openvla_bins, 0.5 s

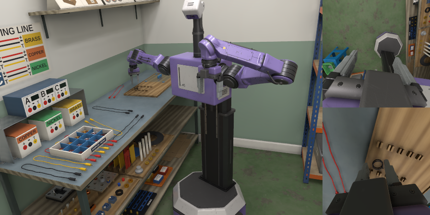R -223 -217 2333, 9 93 37, 99 -11 6, 40. L 220 -69 1233, 8 93 37, -68 -22 70, 94. Base. Camera 714, -8 -92 -37

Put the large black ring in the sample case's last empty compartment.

130 137 123 128 128 128 134 128 128 128 128 128 128 255 128 128 128
